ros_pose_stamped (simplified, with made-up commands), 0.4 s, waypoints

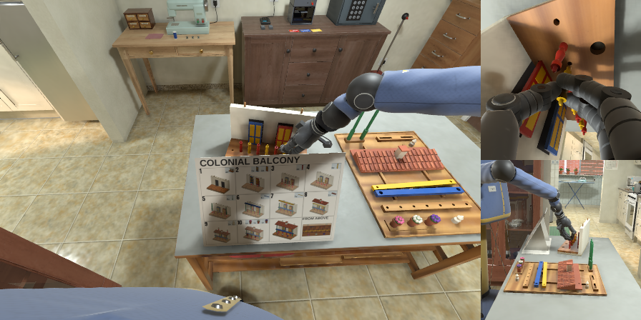R 743 74 885, 25 43 -87, -96 18 -19, 0, tips 0 -11 176, 15 3 175, -15 15 179. Base. Camera 129 25 1481, 60 25 -76, 38 -93 0
pose: {position: {x: 0.7427, y: 0.0739, z: 0.8846}, orientation: {x: -0.634, y: 0.729, z: 0.082, w: 0.243}}
gripper: {position: 0.0000}
thumb: {thumb_x: 0.0000, thumb_y: -0.0107, thumb_z: 0.1762}
index: {index_x: 0.0152, index_y: 0.0032, index_z: 0.1748}
middle: {middle_x: -0.0152, middle_y: 0.0148, middle_z: 0.1789}
base: {forward: 0.0000, left: 0.0000, turn_left: 0.000}

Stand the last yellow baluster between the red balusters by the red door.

pose: {position: {x: 0.7445, y: 0.0739, z: 0.8752}, orientation: {x: -0.634, y: 0.729, z: 0.082, w: 0.243}}
thumb: {thumb_x: 0.0000, thumb_y: -0.0004, thumb_z: 0.1719}
index: {index_x: 0.0152, index_y: 0.0007, index_z: 0.1736}
middle: {middle_x: -0.0152, middle_y: -0.0010, middle_z: 0.1728}
base: {forward: -0.0003, left: 0.0005, turn_left: 0.000}
